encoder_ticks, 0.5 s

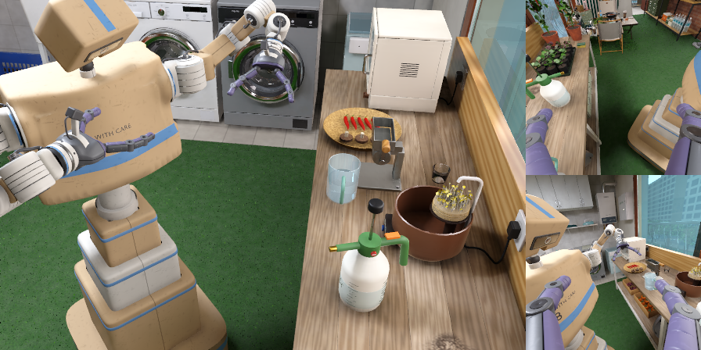R joints 114 35 -104 80 32 71 -134, 357 -48 554, -46 88 -12, 88 44 -16, 118, tips 0 -68 146, 0 67 147. L joints 99 125 -52 126 -73 60 161, 212 406 406, 52 -65 -55, -79 -62 -2, 126, tips 0 90 136, 0 -89 137. Torso joints 451. Camera 1223 -323 1081, -64 47 -61, 59 81 -1
3342,2442,863,2963,2408,2859,525,118,0,-68,146,0,67,147,3178,3469,1460,3478,1219,2728,3874,126,0,90,136,0,-89,137,451

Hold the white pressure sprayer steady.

3540,2407,674,3071,2264,2634,485,106,0,-62,146,0,60,147,3078,3313,1377,3521,1310,2425,3558,126,0,88,138,0,-87,139,451
